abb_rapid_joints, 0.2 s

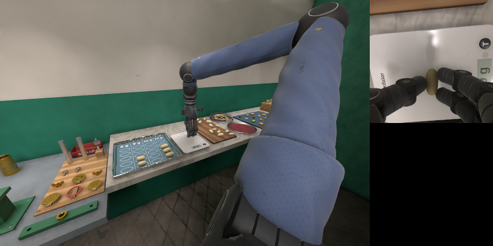R joints 13 132 -17 120 -68 33 -27, 453 -658 64, 0 -1 -100, -79 61 0, 12, tips 0 -18 176, 15 17 178, -15 17 178. Torso joints 374. Base. Head -56 22. Camera 104 -83 407, 51 -77 -38, -83 -56 0
MoveAbsJ [12.9,131.5,-16.6,119.7,-68.2,33.5,-27.2], vmax, fine, tool0;
g_MoveTo 11.9;
Set_thumb [0.0,-17.6,176.1];
Set_index [15.2,16.6,178.2];
Set_middle [-15.2,17.1,177.7];
Set_torso [373.8];
Set_base [0.0,0.0,0.0];
Set_head [-56.2,22.2];

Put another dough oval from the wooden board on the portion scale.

MoveAbsJ [12.4,130.1,-16.6,120.4,-67.6,32.4,-26.4], vmax, fine, tool0;
g_MoveTo 0.0;
Set_thumb [0.0,-14.6,175.0];
Set_index [15.2,14.1,177.6];
Set_middle [-15.2,15.2,177.0];
Set_torso [373.0];
